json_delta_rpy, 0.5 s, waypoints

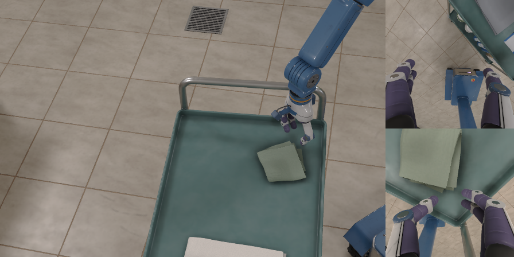R 519 -306 863, 1 0 -100, -5 -100 0, 44, tips 0 -31 145, 12 30 147, -12 30 146. L 658 225 826, 0 0 -100, 0 -100 0, 126, tips 0 75 145, 12 -74 147, -12 -74 147. Camera 1274 558 2261, -29 -57 -77, -85 52 -7

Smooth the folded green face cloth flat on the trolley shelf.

{"right": {"position": {"x": 0.1, "y": -0.6, "z": -31.9}, "rotation": {"roll": 0.0, "pitch": 0.1, "yaw": -0.6}, "thumb": {"thumb_x": 0.0, "thumb_y": -0.3, "thumb_z": 0.1}, "index": {"index_x": 0.0, "index_y": -0.1, "index_z": 0.1}, "middle": {"middle_x": 0.0, "middle_y": 0.4, "middle_z": 0.1}}, "left": {"position": {"x": 0.2, "y": 0.0, "z": 0.0}, "rotation": {"roll": 0.0, "pitch": -0.1, "yaw": 0.0}}}
